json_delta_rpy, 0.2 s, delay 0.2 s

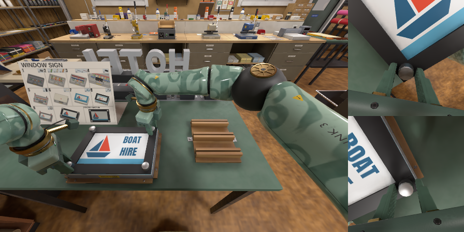R 501 95 66, 0 0 -100, 96 -27 0, 34. L 342 356 67, 0 3 -100, -76 -65 -2, 34. Base. Head 0 44. Camera 179 0 454, 72 0 -70, 0 -100 0

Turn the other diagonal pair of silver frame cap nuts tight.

{"right": {"position": {"x": 0.4, "y": 0.3, "z": 0.3}, "rotation": {"roll": 0.0, "pitch": 0.0, "yaw": 25.0}}, "left": {"position": {"x": 0.5, "y": 0.2, "z": 0.1}, "rotation": {"roll": -0.1, "pitch": -0.4, "yaw": 25.1}}}
